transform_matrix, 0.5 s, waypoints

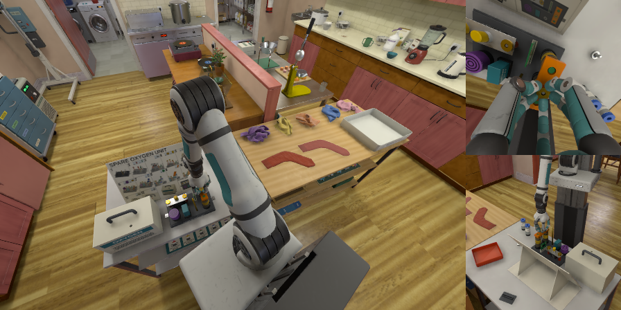R 474 -13 168, 0 0 -100, -74 -67 0, 20, tips 0 -18 146, 17 -5 146, 10 15 146, -11 14 146, -17 -5 147. Base. Camera 3 139 1018, 50 -40 -77, -62 -79 0
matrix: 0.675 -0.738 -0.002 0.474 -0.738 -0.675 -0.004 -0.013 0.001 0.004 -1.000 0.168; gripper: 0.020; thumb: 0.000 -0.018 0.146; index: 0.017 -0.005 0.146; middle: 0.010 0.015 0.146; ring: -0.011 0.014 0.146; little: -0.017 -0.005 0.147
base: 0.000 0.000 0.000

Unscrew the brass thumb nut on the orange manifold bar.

matrix: 0.973 0.229 0.000 0.473 0.229 -0.973 -0.007 -0.012 -0.001 0.006 -1.000 0.169; gripper: 0.005; thumb: 0.000 -0.003 0.137; index: -0.003 0.001 0.133; middle: -0.003 -0.004 0.132; ring: 0.002 -0.004 0.132; little: 0.006 0.002 0.133
